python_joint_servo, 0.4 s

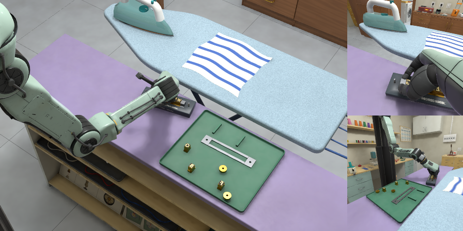R joints -12 16 74 38 -65 -17, 592 275 43, -28 41 -87, 85 52 -3, 3, tips 20 41 147, 21 73 148, 8 52 84, -13 49 75. Torso joints 762. Camera 43 -875 1408, 31 57 -76, 87 -49 -1
arm.servo_j([-0.213, 0.283, 1.283, 0.666, -1.134, -0.305])
arm.gripper.move(0.003)
arm.move_thumb(0.020, 0.041, 0.147)
arm.move_index(0.021, 0.073, 0.148)
arm.move_middle(0.008, 0.052, 0.084)
arm.move_ring(-0.013, 0.049, 0.075)
torso.move(0.762)

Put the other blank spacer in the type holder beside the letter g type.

arm.servo_j([-0.215, 0.276, 1.363, 0.647, -1.190, -0.255])
arm.gripper.move(0.006)
arm.move_thumb(0.020, 0.040, 0.148)
arm.move_index(0.021, 0.077, 0.149)
arm.move_middle(0.008, 0.052, 0.079)
arm.move_ring(-0.013, 0.049, 0.071)
